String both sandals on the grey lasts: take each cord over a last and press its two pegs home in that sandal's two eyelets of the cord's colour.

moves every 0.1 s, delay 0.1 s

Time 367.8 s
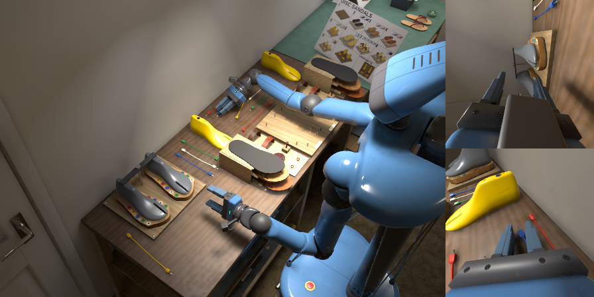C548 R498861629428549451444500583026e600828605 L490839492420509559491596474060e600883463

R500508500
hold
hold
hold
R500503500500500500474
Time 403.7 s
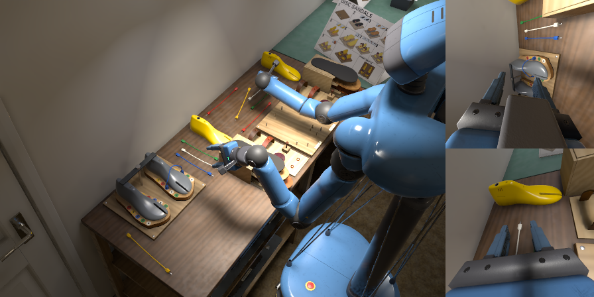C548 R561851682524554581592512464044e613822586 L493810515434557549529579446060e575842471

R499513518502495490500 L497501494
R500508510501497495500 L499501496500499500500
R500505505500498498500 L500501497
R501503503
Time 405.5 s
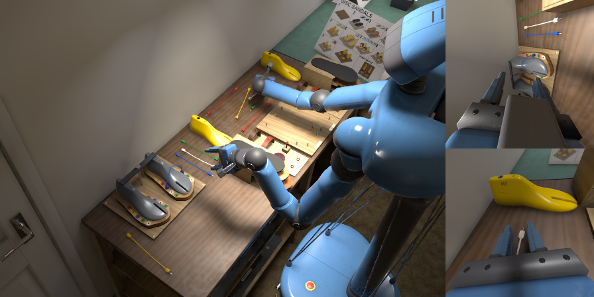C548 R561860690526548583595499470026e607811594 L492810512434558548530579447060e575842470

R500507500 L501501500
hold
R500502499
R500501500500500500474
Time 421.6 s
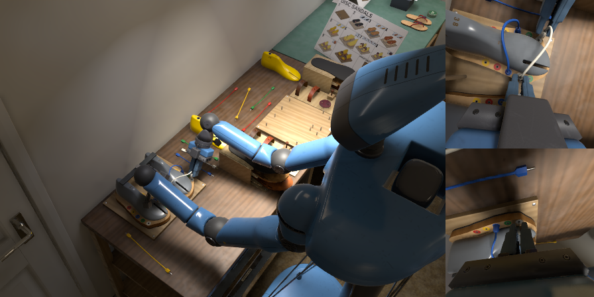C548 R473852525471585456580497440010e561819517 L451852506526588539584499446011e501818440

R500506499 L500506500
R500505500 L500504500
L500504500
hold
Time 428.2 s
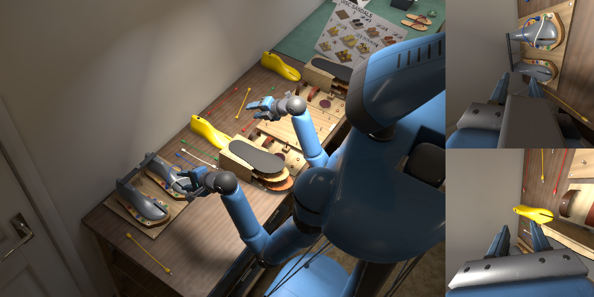C548 R532810577434557548560579488043e608842521 L468810488434558548530579446044e544842433

hold
hold
hold
R503504508500503499500 L501503504500501498500
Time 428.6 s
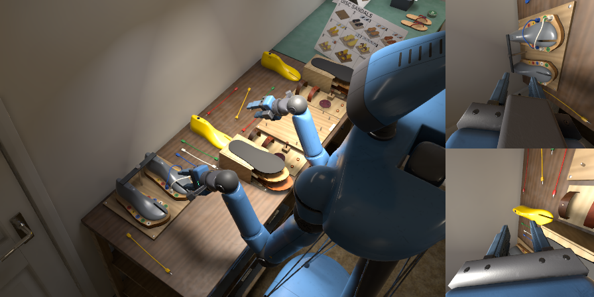C548 R533810577434557548560579488043e609842521 L468810488434558548530579446044e545842433

R505509517501506497500 L502506510500501495500
R508515530501510493500 L501511517501502491500
R512521543502514490500 L502516523501503487500
R515525551503517487500 L502519527500504484500
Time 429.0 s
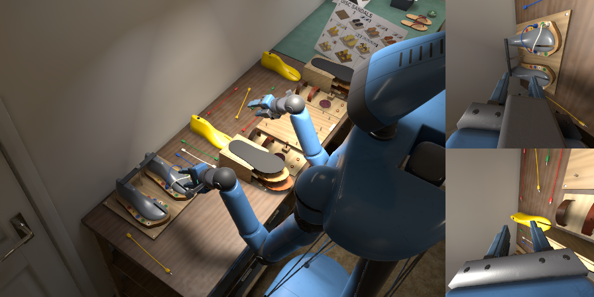C548 R535814585442560554563576483043e608842522 L469813492440562550534577446044e542841435

R517527555504518486500 L503520530500504482500
R518528557504518485500 L504520530499503481500
R518527557504517483500 L504520530498503481506
R518527556505515482500 L504520530498502481500
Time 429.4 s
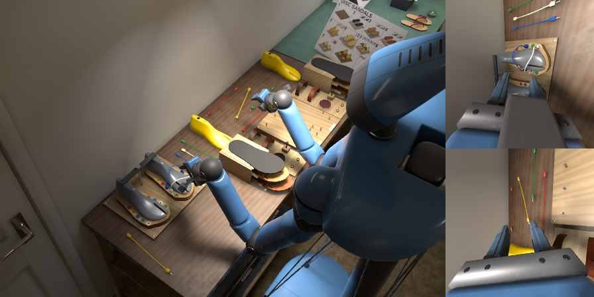C548 R541824605467566567570565471043e604839528 L469820503458574552548567444044e535837442

R519527556505513481500 L504520530498502481512
R520527556505511480500 L504520529497501481500
R520527556505508479500 L505520530496501481504
R520527556505505479500 L506520530495500480500
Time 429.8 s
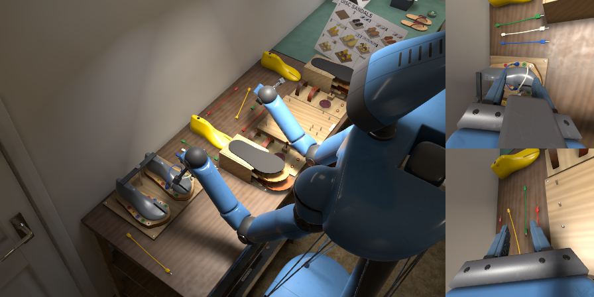C548 R550837633505565576579544458043e598834537 L471830518486585550566546440056e527831450

R521527555504503479500 L505519529495498480500
R521526554503499479500 L505518528495497482500
R520525552502496480500 L506518527495497483500
R517521543500495484500 L506516523496496485500
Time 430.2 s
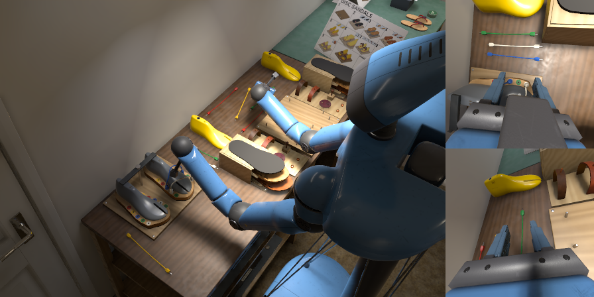C548 R559848658527555579588519456043e593825550 L473838532511589543577520439060e520822459

R514516534500494488500 L504513518497496489500
R509511523500495493500 L503508512498497493500
R505507513499497496500 L502505507499498496500
R503503506500498498500 L501503503
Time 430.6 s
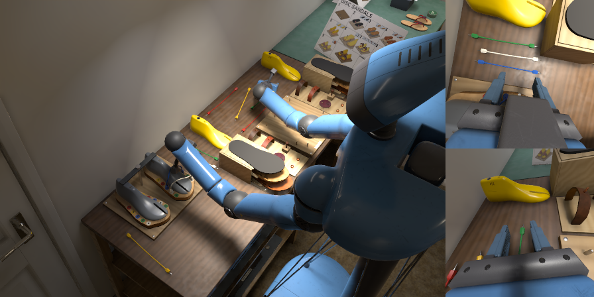C548 R565855673532549581593503462043e591815561 L475844540525588540582503442060e516815465

R502502503 L500502501500500499500
R500502501
hold
hold
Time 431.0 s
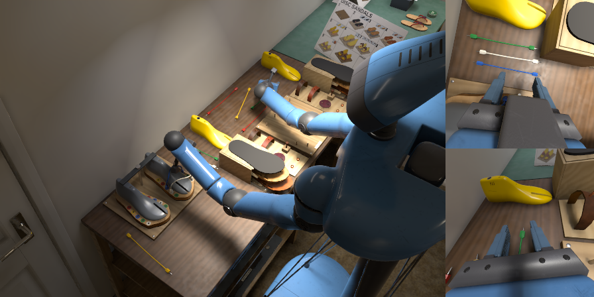C548 R566856675531548582593500464043e591814562 L475844541527588539582500443060e516814465

hold
hold
hold
R501501500
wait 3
R502507503499500500482
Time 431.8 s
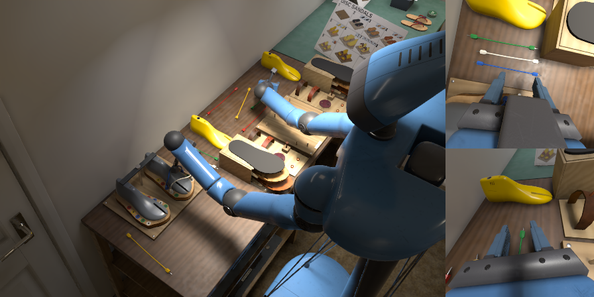C548 R566856676531548582593500464043e591814562 L475844541527588539582500443060e516814465

R503513505
R503515505
R501515503
R501511501
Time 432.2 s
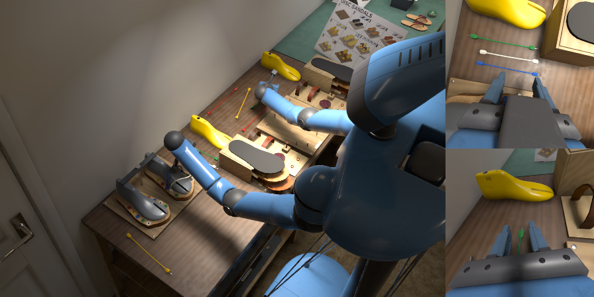C548 R567861677531549581593500464031e590810565 L475844541527588539582500443060e516814465

R500507500
hold
hold
hold
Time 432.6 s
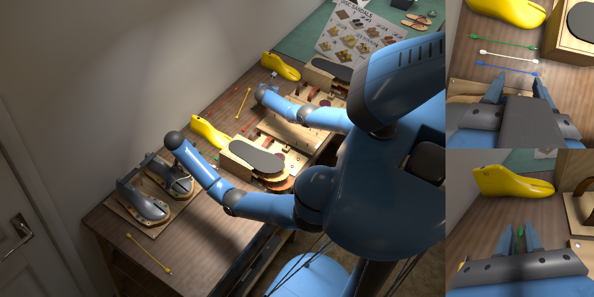C548 R567864677531549581593500464025e589807567 L475844541527588539582500443060e516814465

R500501500500499500474
hold
hold
hold
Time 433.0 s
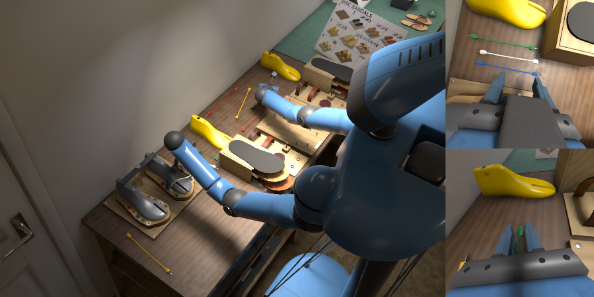C548 R567864677530549582594500465025e590808566 L475844541527588539582500443060e516814465

hold
hold
hold
hold
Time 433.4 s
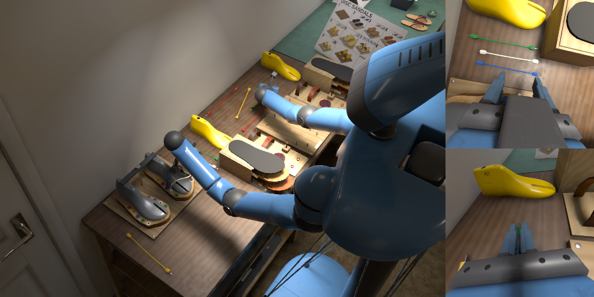C548 R567863677530549582594500465010e590808566 L475844541527588539582500443060e516814465

R500494500
R498486498500501501500
R489474489500506505500
R479465479501511510500
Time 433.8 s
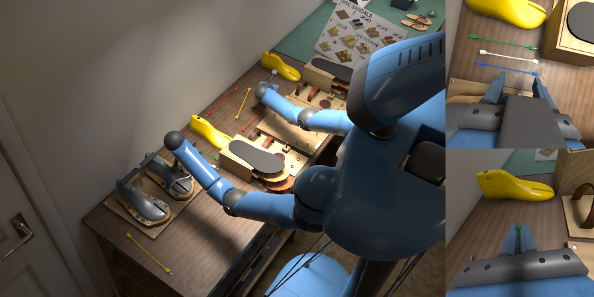C548 R566859677531550581593501463010e591811565 L475844541527588539582500443060e516814465

R471460471500515515500
R467459466499516517500
R466459463498515517500
R468460461497513517500
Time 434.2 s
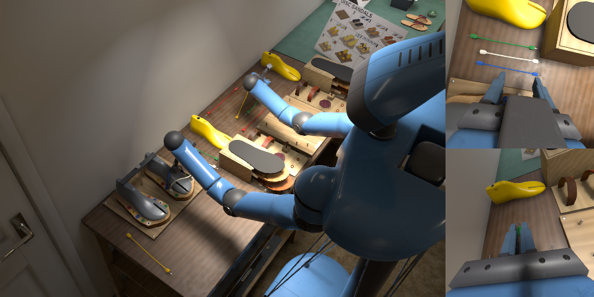C548 R553841663535558574581521445010e585811560 L475844541527588539582500443060e516814465

R468461460496511516500
R468462459496510515500 L501500500
R467463459497509514500
R466464458497507514500
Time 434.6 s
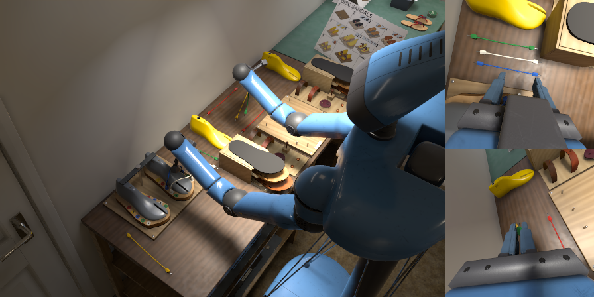C548 R539824646531569565564535432010e577808556 L475844541527588539582500443060e516814465

R466467457498505514500
R465468456499503514500
R465471454499500513500
R465474453500498513500
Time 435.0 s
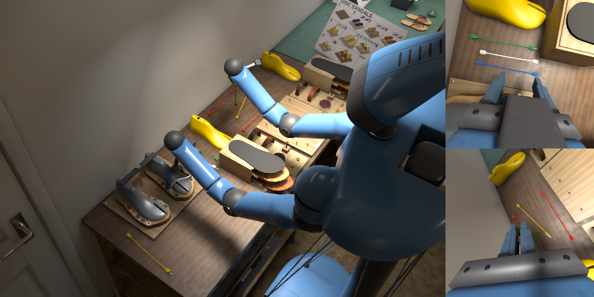C548 R524810627519576562552545428010e570805550 L475844541527588539582500443060e516814465

R465478452500495513500
R465481450500493513500
R466487448500490513500
R468493446500487513500
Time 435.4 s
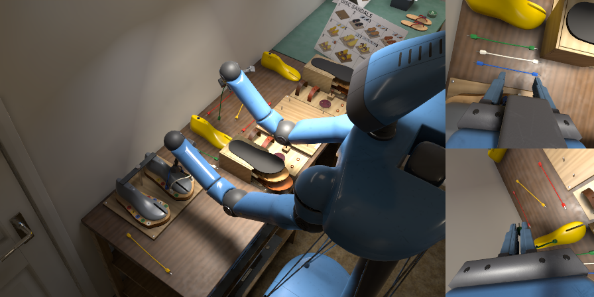C548 R508800605498578563548556432010e564806541 L475844541527588539582500443060e516814465

R471501444498485511500
R473508444497483509500 L501501500
R474515445497481507500
R477520448497480506500
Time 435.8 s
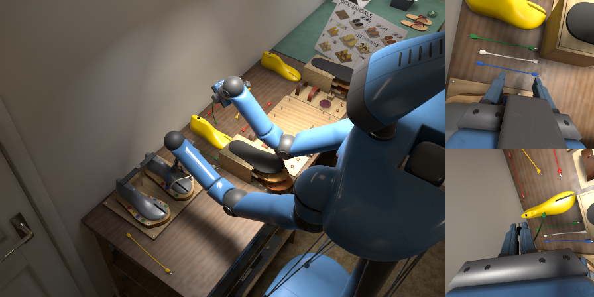C548 R496801580471577557554562443010e564813529 L476844541527588539582500443060e516814465

R482520457497482505500
R487516467497486504500
R492511479498491503500
R496507489499495501500
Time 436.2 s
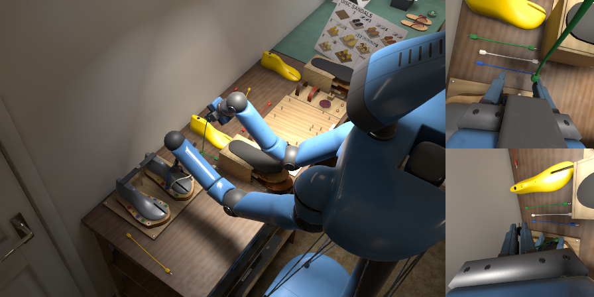C548 R489808564455577545562564454010e569820522 L476844541527588539582500443060e516814465

R498504495
R499502497500499500500
hold
hold
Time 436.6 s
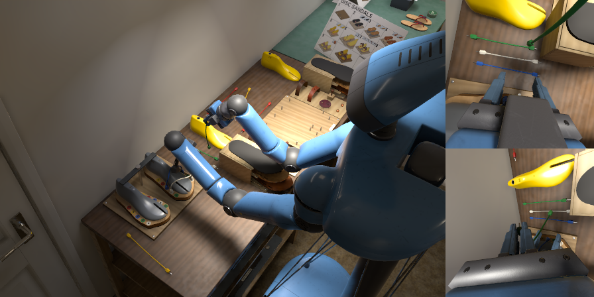C548 R488810560452577542563564456010e570822521 L475844541527588539582500443060e516814465

hold
hold
R500501500
hold
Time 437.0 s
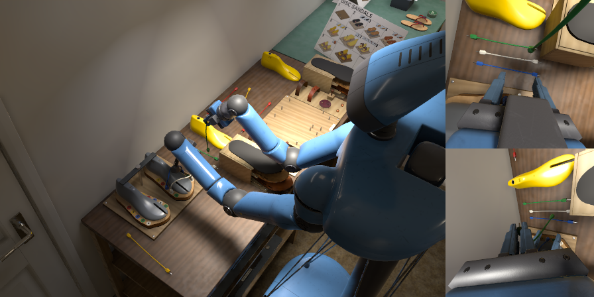C548 R488810560452577542563564456010e570822521 L476844541527588539582500443060e516814465

hold
hold
hold
hold
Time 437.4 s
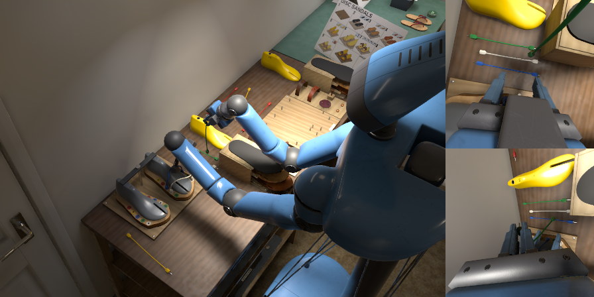C548 R488810560452577543563564456010e570822521 L476844541527588539582500443060e516814465

hold
hold
hold
hold
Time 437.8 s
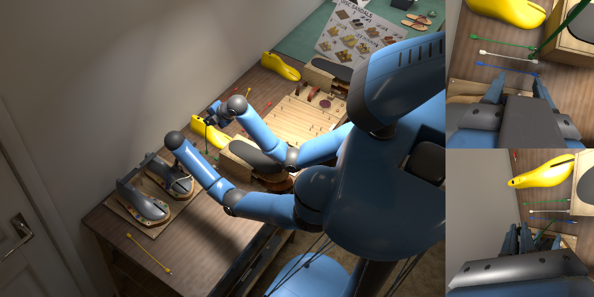C548 R488810560452577543563564456010e570822521 L476844541527588539582500443060e516814465

hold
hold
hold
L514502507502490501480
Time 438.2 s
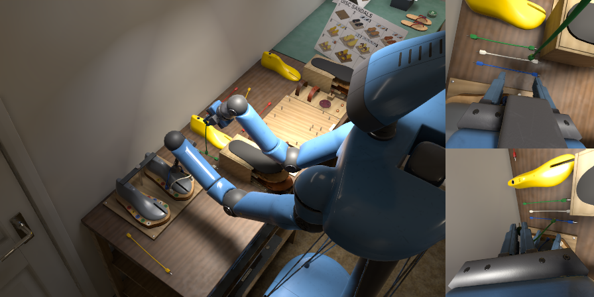C548 R488810560452577543563564456010e570822521 L476844541527588539582500443060e516814465

L527503514503482501468
L527503515503484500500
L518502514503490500500
L509502509502495500500
